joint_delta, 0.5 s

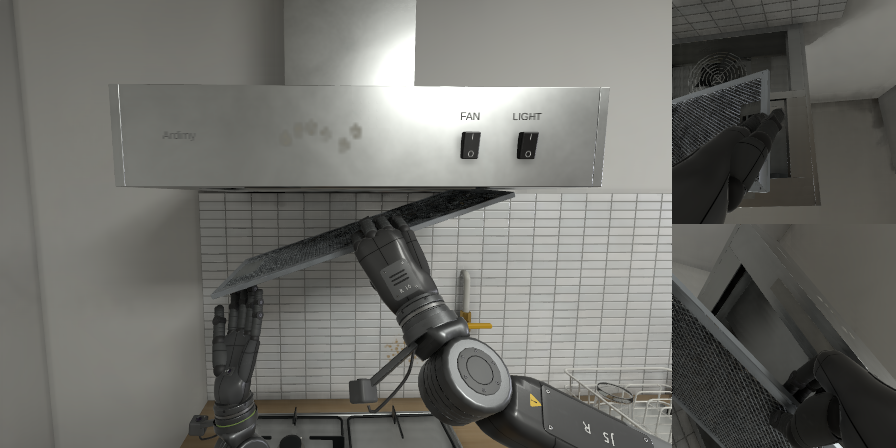R joints 82 35 -63 113 -34 -44 57, 543 -49 740, 98 7 20, -21 50 84, 0, tips 16 40 124, 21 55 125, 4 53 125, -12 50 121, -27 54 109. L joints 69 28 -77 78 -94 -92 -18, 527 213 622, -37 45 81, -80 30 -52, 29, tips 56 -104 74, 27 -143 97, 4 -153 102, -18 -146 97, -40 -123 85. Torso joints 372. Base. Head 0 5. Camera 87 0 809, 100 0 -9, 0 -100 0

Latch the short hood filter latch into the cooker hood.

R536497491494575482464500t500539478i497469481m501492496r501495498l500500500 L500514508539528530483501t500501501i500500500m500500500r500500500l500500499 B500500500
